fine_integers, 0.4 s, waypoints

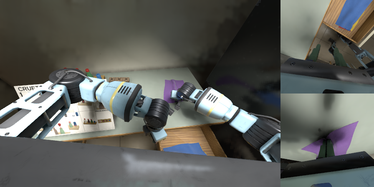R 594 -210 819, 44 -4 -90, 11 99 1, 2. L 297 -36 904, -1 -1 -100, -88 -47 1, 45. Base. Head 5 50. Camera 130 7 1406, 64 6 -77, 9 -100 0
59430,-20996,81889,1538,26772,-184,188,29718,-3601,90410,26790,-16126,-61,4497,0,0,0,885,8719

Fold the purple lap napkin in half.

55269,-19357,81889,1580,26860,-200,0,29776,-3666,90338,26756,-16103,-64,4497,-4,-6,-4,876,8716
